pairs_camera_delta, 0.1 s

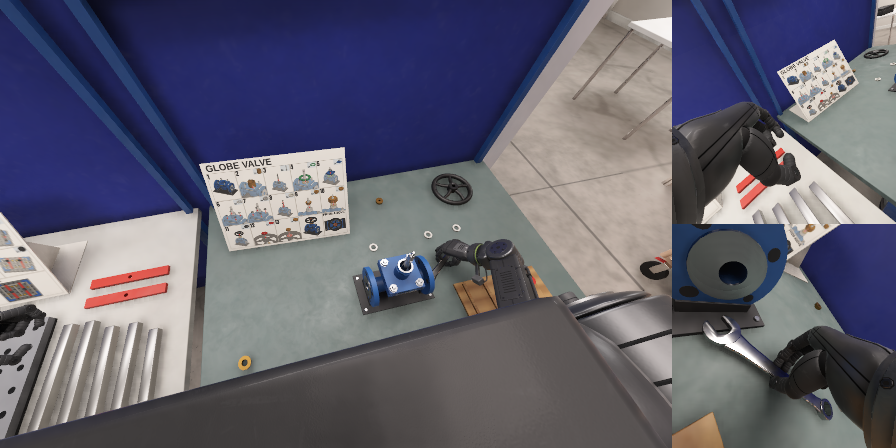R 354 122 821, -2 51 86, -70 -62 35, 13, tips 13 24 104, 20 49 105, 6 50 105, -8 33 49, -18 33 44. L -525 197 438, 38 41 83, -10 91 -40, 15, tips 14 -20 90, 14 -59 92, 6 -36 62, -8 -34 55, -18 -33 50. Base. Head -13 58. Camera 774, 0 -53 -85

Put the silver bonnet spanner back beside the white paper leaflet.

R: position x=+3 y=-15 z=-15 rotation rx=+0.2 ry=-0.1 rz=+0.1 grip=-12 thumb thumb_x=+2 thumb_y=+18 thumb_z=-5 index index_x=-2 index_y=-8 index_z=-3 middle middle_x=-2 middle_y=-8 middle_z=-3 ring ring_x=+0 ring_y=+1 ring_z=-1 little little_x=+0 little_y=+1 little_z=+0 | L: position x=+0 y=-1 z=+0 grip=+1 thumb thumb_x=+0 thumb_y=+1 thumb_z=+1 index index_x=-1 index_y=-1 index_z=+0 middle middle_x=+0 middle_y=+0 middle_z=+0 ring ring_x=+0 ring_y=+0 ring_z=+0 little little_x=+0 little_y=+0 little_z=-1 | base forward=+0 left=+0 turn_left=+0.0 | head pan=+0.1 tilt=+0.0
